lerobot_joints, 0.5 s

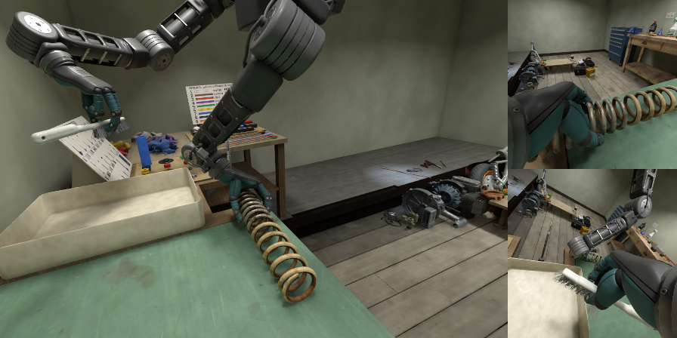R joints 49 16 -50 66 81 -99 -95, 515 -67 1103, 0 0 -100, -69 72 0, 12, tips 15 32 124, 24 59 125, 6 59 125, -10 43 56. L joints 42 10 -107 66 63 -100 -115, 271 165 861, 20 52 -83, 93 -36 0, 52, tips 15 -15 124, 20 -80 125, 3 -82 125, -13 -81 121. Torso joints 616. Base. Camera 573 609 1182, -54 -76 -35, -80 60 -7
{"right_j1.pos": 49.5, "right_j2.pos": 15.5, "right_j3.pos": -49.9, "right_j4.pos": 65.7, "right_j5.pos": 80.9, "right_j6.pos": -98.9, "right_j7.pos": -95.4, "right_grip.pos": 12, "right_thumb_x.pos": 15.0, "right_thumb_y.pos": 32.5, "right_thumb_z.pos": 123.8, "right_index_x.pos": 23.8, "right_index_y.pos": 58.7, "right_index_z.pos": 125.1, "right_middle_x.pos": 5.9, "right_middle_y.pos": 59.3, "right_middle_z.pos": 125.0, "right_ring_x.pos": -10.1, "right_ring_y.pos": 42.7, "right_ring_z.pos": 55.6, "left_j1.pos": 41.6, "left_j2.pos": 9.9, "left_j3.pos": -107.5, "left_j4.pos": 65.9, "left_j5.pos": 63.3, "left_j6.pos": -99.6, "left_j7.pos": -114.8, "left_grip.pos": 54, "left_thumb_x.pos": 14.7, "left_thumb_y.pos": -14.6, "left_thumb_z.pos": 124.2, "left_index_x.pos": 20.5, "left_index_y.pos": -80.1, "left_index_z.pos": 125.2, "left_middle_x.pos": 2.6, "left_middle_y.pos": -82.3, "left_middle_z.pos": 125.2, "left_ring_x.pos": -13.1, "left_ring_y.pos": -81.2, "left_ring_z.pos": 121.3, "t1.pos": 615.7, "forward.pos": 0.0, "left.pos": 0.0, "turn_left.pos": 0.0}

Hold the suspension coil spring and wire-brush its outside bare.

{"right_j1.pos": 49.6, "right_j2.pos": 15.4, "right_j3.pos": -49.9, "right_j4.pos": 65.5, "right_j5.pos": 80.9, "right_j6.pos": -98.8, "right_j7.pos": -95.5, "right_grip.pos": 0, "right_thumb_x.pos": 16.5, "right_thumb_y.pos": 52.5, "right_thumb_z.pos": 116.8, "right_index_x.pos": 21.8, "right_index_y.pos": 47.9, "right_index_z.pos": 121.2, "right_middle_x.pos": 5.4, "right_middle_y.pos": 49.4, "right_middle_z.pos": 120.1, "right_ring_x.pos": -10.0, "right_ring_y.pos": 42.3, "right_ring_z.pos": 55.6, "left_j1.pos": 43.7, "left_j2.pos": 11.4, "left_j3.pos": -115.9, "left_j4.pos": 74.4, "left_j5.pos": 54.9, "left_j6.pos": -100.5, "left_j7.pos": -120.4, "left_grip.pos": 38, "left_thumb_x.pos": 19.1, "left_thumb_y.pos": -40.8, "left_thumb_z.pos": 118.9, "left_index_x.pos": 21.1, "left_index_y.pos": -68.4, "left_index_z.pos": 123.3, "left_middle_x.pos": 3.7, "left_middle_y.pos": -72.5, "left_middle_z.pos": 123.2, "left_ring_x.pos": -12.8, "left_ring_y.pos": -77.2, "left_ring_z.pos": 120.7, "t1.pos": 616.1, "forward.pos": -0.1, "left.pos": -0.1, "turn_left.pos": 0.0}
